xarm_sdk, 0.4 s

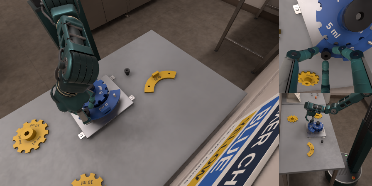R 507 -208 94, 0 0 -100, 67 74 0, 39, tips 0 -27 153, 24 14 152, -24 14 152. Base. Camera 811 -195 575, -42 32 -85, 65 76 -3
arm.set_servo_cartesian([507.1, -208.5, 94.2, -179.9, 0.1, 138.1])
arm.set_gripper_position(224)
arm.move_thumb(0.0, -27.2, 152.6)
arm.move_index(24.3, 14.0, 152.3)
arm.move_middle(-24.3, 14.0, 152.4)
base.move(0.0, 0.0, 0.0)

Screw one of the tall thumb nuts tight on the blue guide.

arm.set_servo_cartesian([506.2, -207.4, 93.2, -180.4, 0.0, 183.1])
arm.set_gripper_position(223)
arm.move_thumb(0.0, -27.6, 152.7)
arm.move_index(24.7, 14.0, 152.4)
arm.move_middle(-24.3, 13.8, 151.9)
